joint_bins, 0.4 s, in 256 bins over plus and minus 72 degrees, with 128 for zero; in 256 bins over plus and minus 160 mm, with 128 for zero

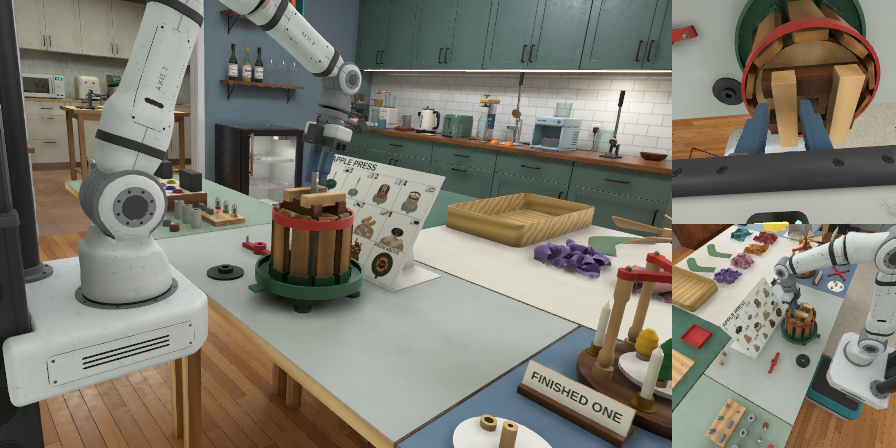R joints -1 13 108 0 74 0, 467 7 251, -25 -1 -97, 2 -100 0, 31. Torso joints 409. Base. Camera -151 -797 428, 63 73 -26, 77 -63 7

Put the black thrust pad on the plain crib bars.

108 121 135 122 122 127 120 128 128 128 128
